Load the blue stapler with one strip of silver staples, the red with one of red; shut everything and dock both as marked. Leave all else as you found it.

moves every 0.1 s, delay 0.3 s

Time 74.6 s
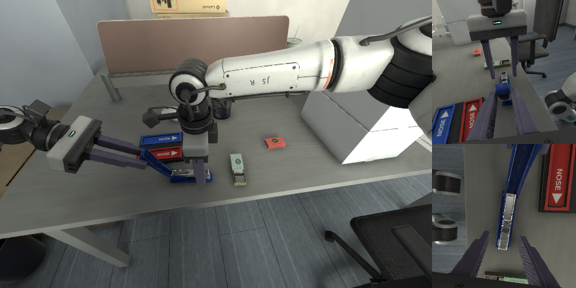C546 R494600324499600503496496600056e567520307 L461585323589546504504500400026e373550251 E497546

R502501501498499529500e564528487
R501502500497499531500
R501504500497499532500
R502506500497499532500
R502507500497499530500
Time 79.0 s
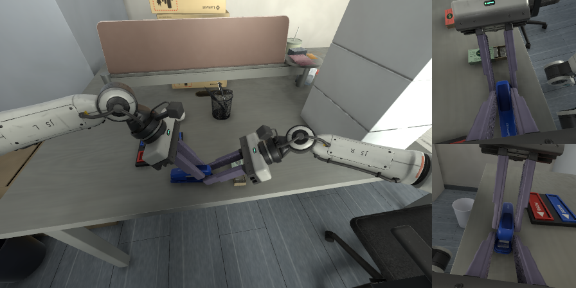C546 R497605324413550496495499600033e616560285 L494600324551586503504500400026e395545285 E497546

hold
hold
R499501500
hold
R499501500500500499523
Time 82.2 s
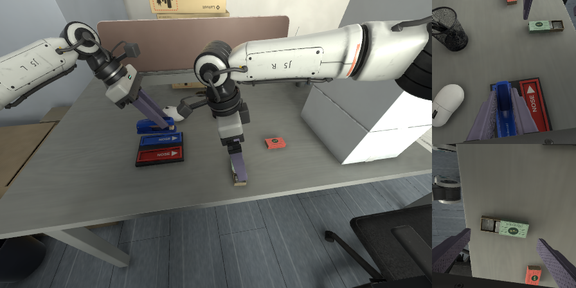C546 R521594331525597501495500600125e574516306 L464586362548588507515500401026e401538289 E497546

R500500500
hold
R500501500 L500501500
R500506500 L500504501
R500512499 L501508502
R500521499 L501510502
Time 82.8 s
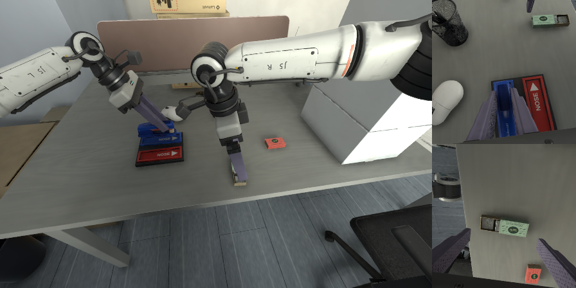C546 R522594332528596501495500600125e572516306 L463590363547588508516500401026e401539290 E497546

R500527499 L500510500
R500524499 L500509500
R500515499 L500508500
R500507500 L503504500
L505502500501500499500
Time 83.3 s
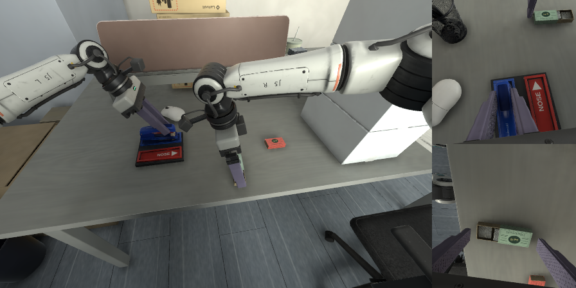C546 R522604331528596501495501600125e572520307 L464595363547588508516500401026e402541290 E497546

L503503500501500497500
L499503500501500496500
L499501500501500497500
L499501500500500499500
hold
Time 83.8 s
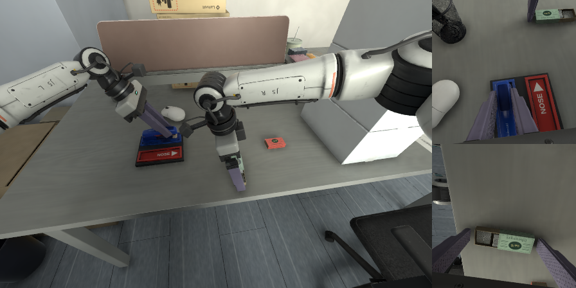C546 R521606331528596501495500600125e572523308 L465597364550586509516501401026e401543289 E497546

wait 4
L500501500
hold
hold
hold
R500500500500500500460 L500500500500500500530
R500500500500500500460
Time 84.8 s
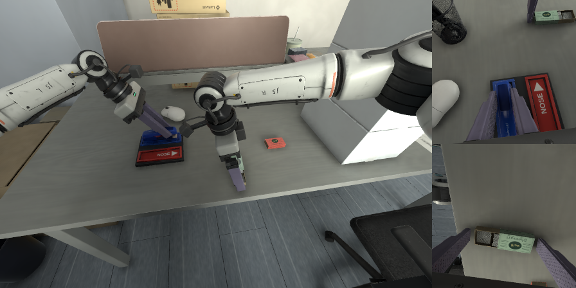C546 R521606331528596501495500600125e572523308 L464598364551585509516500401026e400544289 E497546

R500500500500500500460
hold
R500500500500500500460
R500500500500500500490
R500500500500500500490
R500500500500500500490
R500500500500500500490
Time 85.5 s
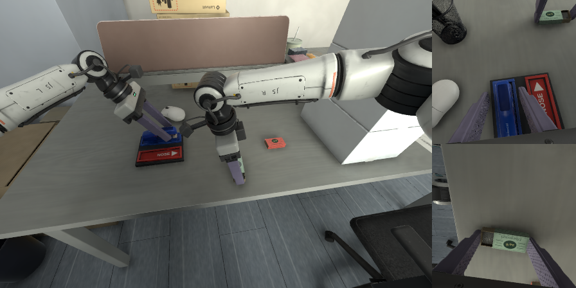C546 R521606331528596501495500600085e572523308 L464598364551585509516500401056e400544289 E497546

R500500500500500500490
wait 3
R500500500500500500496
R500500500500500500509
hold
R500500500500500500490
hold
R500500500500500500509
hold
hold
R500500500500500500490
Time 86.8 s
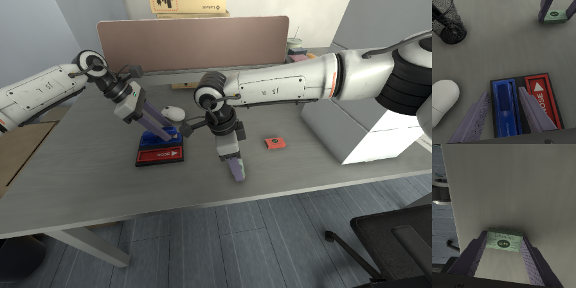C546 R521606331528596501495500600061e572523308 L464598364551585509516501401056e400544289 E497546

R500500500500500500509
hold
hold
R500500500500500500490
hold
hold
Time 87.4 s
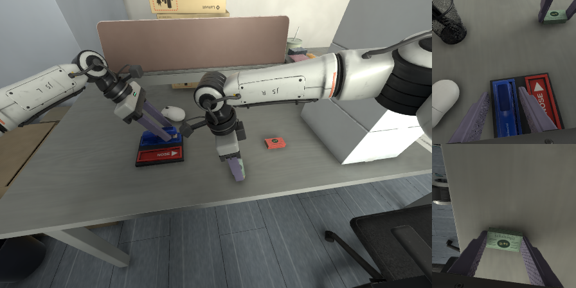C546 R521606331528596501495500600061e572523308 L464598364551585509516501401056e400544289 E497546

R500500500500500500509
hold
R500500500500500500490
hold
hold
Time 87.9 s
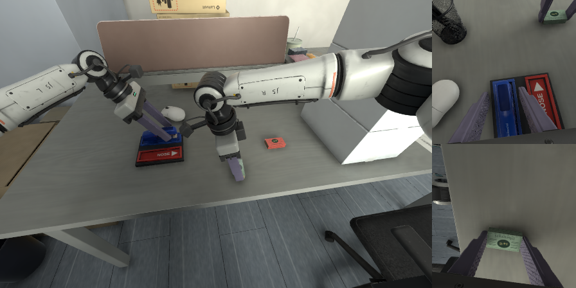C546 R521606331528596501495500600061e572523308 L464598364551585509516501401056e400544289 E497546

R500500500500500500509
hold
R500500500500500500490
hold
hold
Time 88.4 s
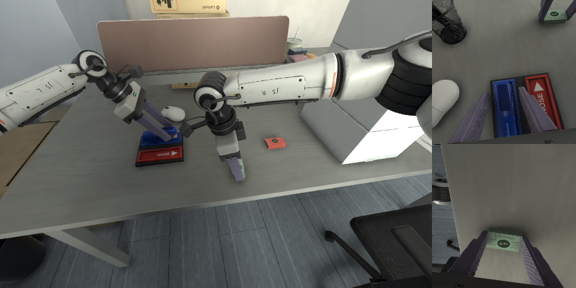C546 R521606331528596501495500600061e572523308 L464598364551585509516501401056e400544289 E497546

hold
R500500500500500500509
hold
R500500500500500500490
hold
hold
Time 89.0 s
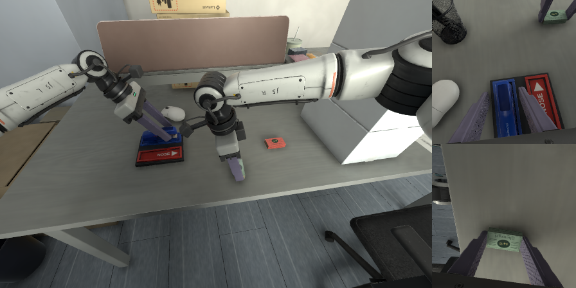C546 R521606331528596501495500600061e572523308 L464598364551585509516501401056e400544289 E497546

R500491500
R500482501500498500500
R501477506500487500500
R502481509500482500500
R501491506500489500500
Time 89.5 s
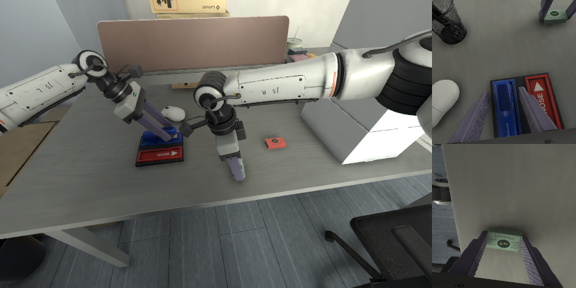C546 R522605331528596501495500600060e572522307 L464598364551585509516500401056e400544289 E497546

hold
hold
R500500500
R500500500500500500509
hold
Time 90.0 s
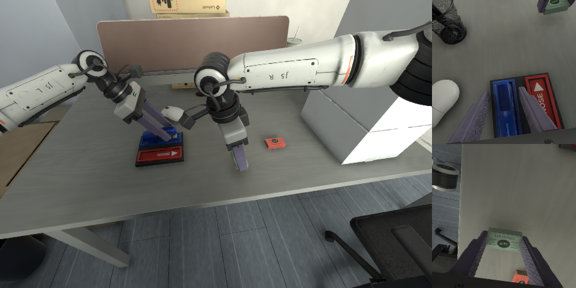C546 R522598334527596506477500597060e574518306 L464598364551585509516500401056e400544289 E497546

hold
R500500501500497500500
R501500503500492500500
R501500507500484500500
R502500512500475500500
R502500514500470500500
R502500515500467500500
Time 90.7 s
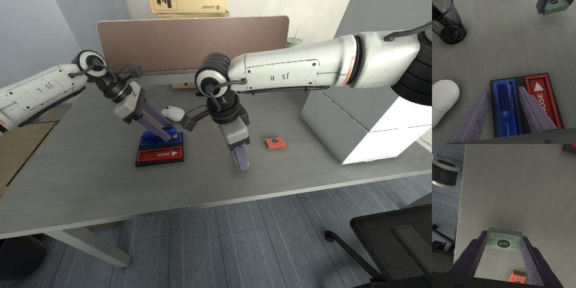C546 R522598335526596508469500595061e574518306 L464598364551585509516501401056e400544289 E497546

R502500515500466500500
R503500515500466500500
R503501515500466500500
R502501516500465500500
R502500516500465500500
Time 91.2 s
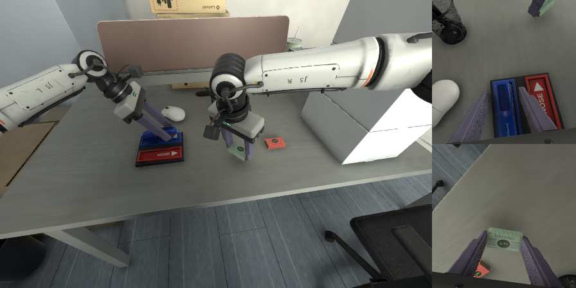C546 R523598342519596520425501566061e581518305 L464598364551585509516501401056e400544289 E497546

R503500516500466500500
R503505513500470500500e516504495
R502514511500475500500
R501518507500483500500
R500518503
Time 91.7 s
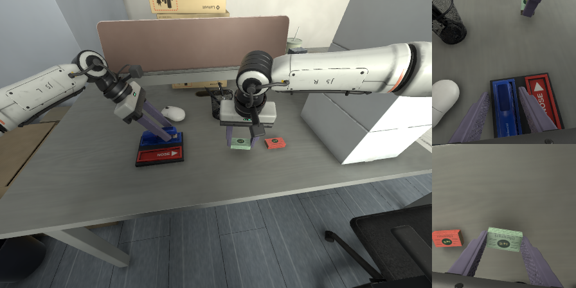C546 R525598351501596527400500502061e591521303 L464598364551585509516501401056e400544289 E497546

R500512501
R500505500501500500500
hold
hold
R500500500500500500524
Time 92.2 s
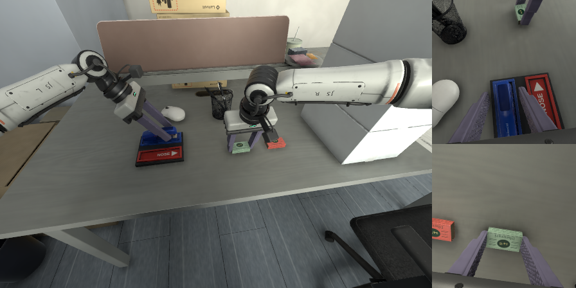C546 R525606354495596527402500482061e594525303 L464598364551585509516500401056e400544289 E497546

hold
hold
hold
hold
hold
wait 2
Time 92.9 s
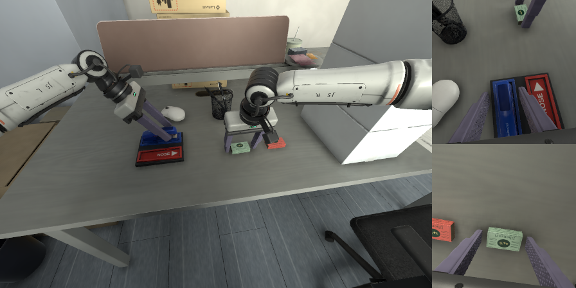C546 R525606354495596528402500482085e594525303 L464598364551585509516501401056e400544289 E497546

R500491498499501500475 L498496500
R502481496499503501500 L494491498
R511468489500509502500 L488483495500498500500
R520461479500515503500 L484477490499496501500
R532465469500521504500 L480477479498490503500
R541476462499524505500 L477481470497485504500
R546481459499526505500e542491466 L476485464497482504500
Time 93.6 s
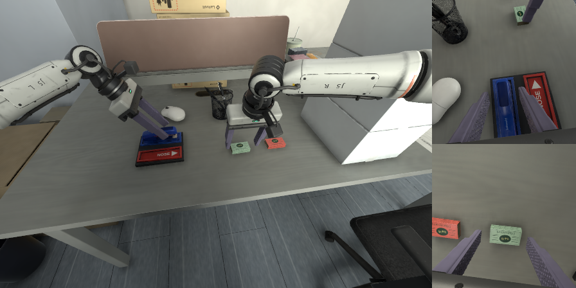C546 R527598351495596527401499488079e597522300 L462594362551585509517500402056e398543287 E497546

R547482459499527505500 L477487462497481504500
R548483460500528505500 L478488462497480503500
R550484463500529506500 L478489462497480503500
R553485467501530507500 L478488462498480502500
R555485471503531508500 L478488462499480502500
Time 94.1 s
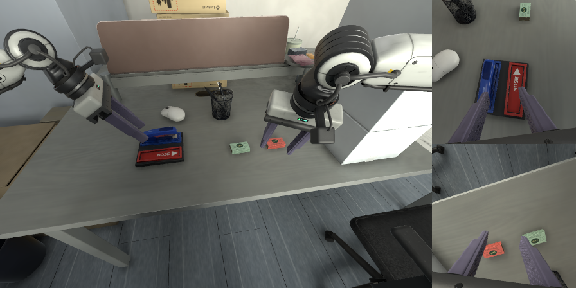C546 R548584332499596529406489532060e619516284 L450584347541589519544499410056e382537271 E497546

R557486477504532509500 L478488462499480502500
R559487482505533509500 L478488463499480501500
R559489488506533510500 L480489467500482500500
R559490492506532511500 L483491471500485500500
R559491495507531512500e501536451 L488494480500489500500
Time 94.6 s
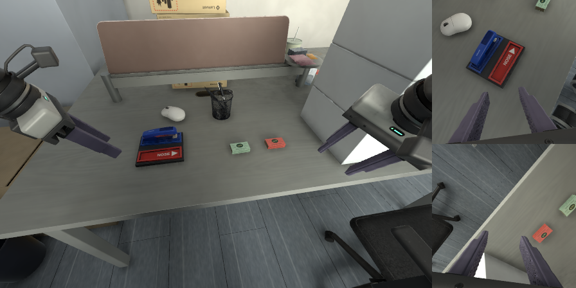C546 R577575315502594534440474575060e639526254 L438577326528591531575500433056e371534250 E497546

R558491498508530513500 L493497488500494500500
R558490501508530514500 L496499495500497500500
R558488503508530515500
R558487506509529516500e494517482 L500500500
R559485509510527517500e495514490
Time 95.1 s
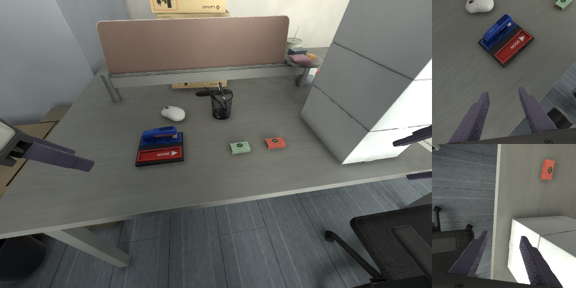C546 R608569311503589545499455589060e642544225 L430573313520590538589500454056e367533234 E497546

R558483513510526518500e498507497
R557481515510526519500e500501503
R556479519510524520500e502497509
R556477522510522521500e504492515
R555476524510521522500
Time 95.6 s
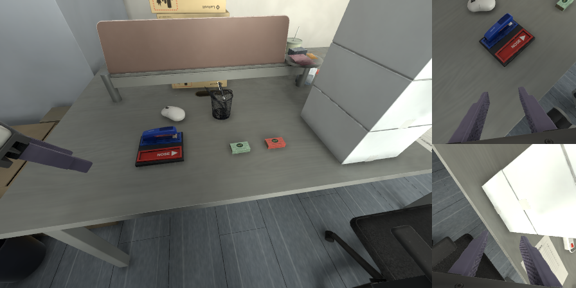C546 R637563314502583556553451570060e639552216 L429573312519590538589500455056e367533234 E497546

R553475525510520522500
R551475525509519521500
R548477523508517520500
R536482518506512515500
R522488512504508510500
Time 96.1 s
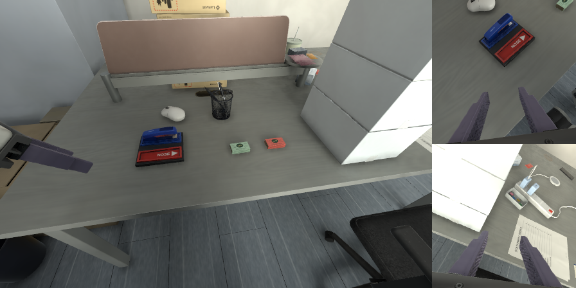C546 R667551324497571570591473531060e642546225 L429573312519590538589500455056e367533233 E497546

R510493507
R503497503501502500500
hold
R500500501
hold
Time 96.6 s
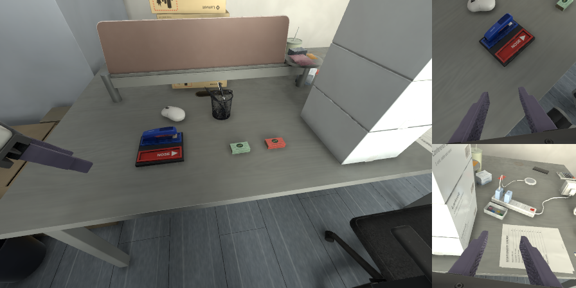C546 R686542333493562578600501508060e643536235 L429573312519590538589500455056e367533234 E497546

R502495504502500500500
R505489507505500500500
R508478514510501501500
R512469520514503501500
R514465522515503500500
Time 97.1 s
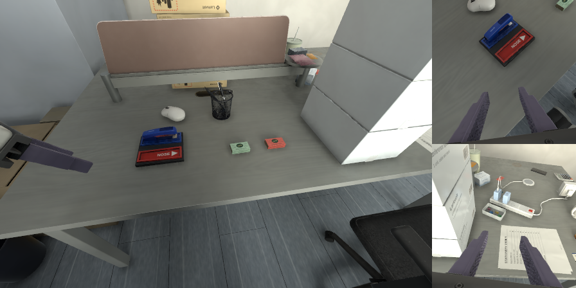C546 R687542334495561579600500507060e643536235 L429573312519590538589500455056e367533234 E497546

R513466521515502500500
R510474516512502501500
R507484510507502501500
R503492505503501500500
hold
